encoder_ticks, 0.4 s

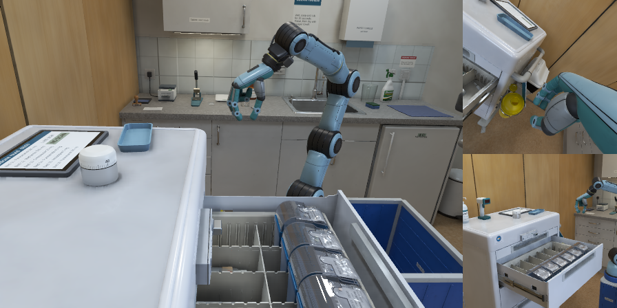R joints -44 -25 -5 102 -26 81 43, 526 165 1236, 0 -1 -100, 100 0 0, 24, tips 18 35 148, 28 77 149, 7 77 149, -12 48 79, -26 46 71. Camera 617 1155 1515, -5 -92 -39, -100 4 3
1542,1767,1991,3210,1755,2964,2532,24,18,35,148,28,77,149,7,77,149,-12,48,79,-26,46,71

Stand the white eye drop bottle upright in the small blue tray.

1405,1812,2046,3249,1692,2903,2722,25,18,34,148,28,77,149,7,77,149,-12,48,79,-25,46,71
